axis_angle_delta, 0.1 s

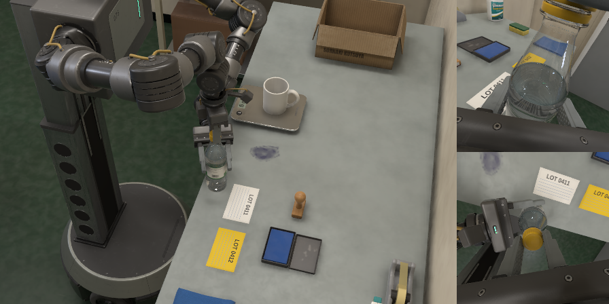R 434 -191 217, 0 0 -100, 49 -87 0, 30. L 441 -207 99, 36 -88 -32, -93 -38 0, 61. Camera 780 -1294 1428, -18 64 -74, 96 27 0

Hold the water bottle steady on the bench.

right position: 0.0 0.0 0.0; gripper: 0.0
left position: 0.0 0.0 0.1; gripper: 5.7
